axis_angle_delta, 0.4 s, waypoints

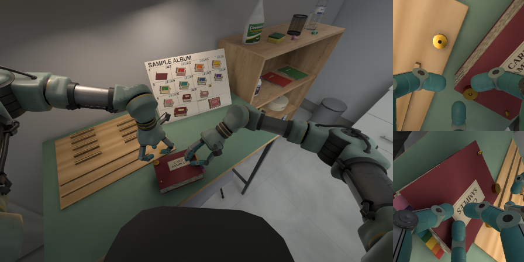R 427 43 64, -33 70 -64, 64 66 39, 15, tips 0 -15 146, 14 8 147, -14 8 147. L 442 175 74, 0 -1 -100, 1 -100 1, 33, tips 0 24 132, 21 -12 132, -21 -12 133. Base. Camera 105 5 560, 68 4 -73, 5 -100 0

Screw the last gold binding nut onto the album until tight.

right position: 0.0 -0.1 -0.6; rotation: -0.88 -0.47 -0.12 0.3; gripper: 2.2; thumb: 0.0 -1.0 0.4; index: 0.0 0.0 0.0; middle: 0.0 0.0 0.0
left position: 2.5 0.1 -1.5; rotation: 0.00 0.00 1.00 52.4; gripper: 3.2; thumb: 0.0 0.0 0.0; index: -0.1 0.0 0.0; middle: 0.0 0.0 0.0
base: 0.0 0.0 0.0
